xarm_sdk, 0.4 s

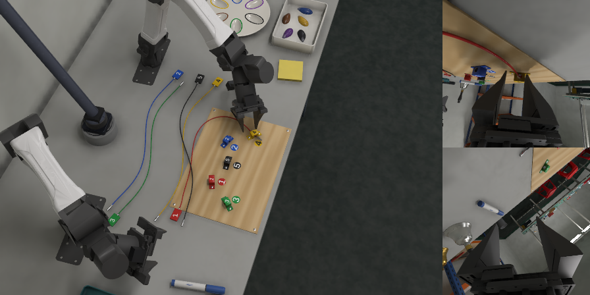R 302 -344 132, 71 32 -63, 7 86 51, 75. L 424 110 21, 32 -58 -75, 88 48 1, 36. Camera 578 -748 1340, -14 50 -86, 97 25 -1
right.set_servo_cartesian([302.3, -343.7, 132.0, 140.9, 35.5, 149.8])
right.set_gripper_position(850)
left.set_servo_cartesian([424.2, 110.2, 20.7, 179.0, 41.3, 117.9])
left.set_gripper_position(414)

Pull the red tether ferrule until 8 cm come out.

right.set_servo_cartesian([302.3, -343.8, 131.9, 140.9, 35.5, 149.8])
left.set_servo_cartesian([426.9, 110.3, 20.4, 178.1, 41.5, 117.4])
left.set_gripper_position(517)
